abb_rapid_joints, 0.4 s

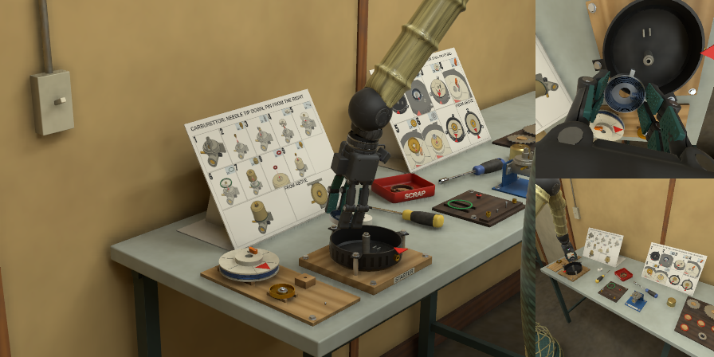R joints 140 19 24 123 -72 -28 11, 653 -126 119, 20 7 -98, -85 51 -14, 54. Torso joints 654. Camera -315 1297 809, 60 -73 -34, -77 -63 -1
MoveAbsJ [139.7,19.1,23.9,123.0,-71.8,-28.0,11.4], vmax, fine, tool0;
g_MoveTo 54.3;
Set_torso [654.2];

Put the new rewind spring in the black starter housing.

MoveAbsJ [135.4,26.9,29.2,122.2,-66.0,-42.3,-19.1], vmax, fine, tool0;
g_MoveTo 44.4;
